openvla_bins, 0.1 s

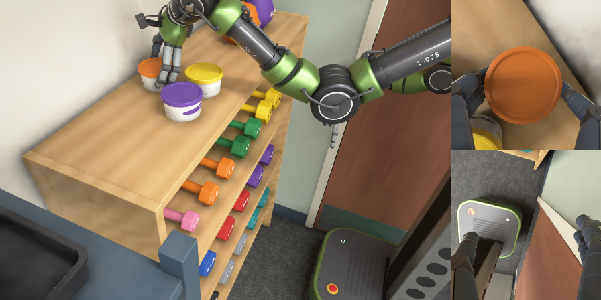R 444 -71 1409, -5 75 66, 10 -66 75, 126, tips 0 -75 146, 12 74 147, -12 74 147. L -160 -190 795, -40 70 59, -37 -71 60, 79, tips 0 48 145, 12 -48 147, -12 -48 147. Camera 1672, 2 -75 -66

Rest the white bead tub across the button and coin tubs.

128 128 128 128 128 128 255 128 128 128 128 128 128 128 128 128 129 119 119 128 128 128 124 128 129 128 128 130 128 128 128 128
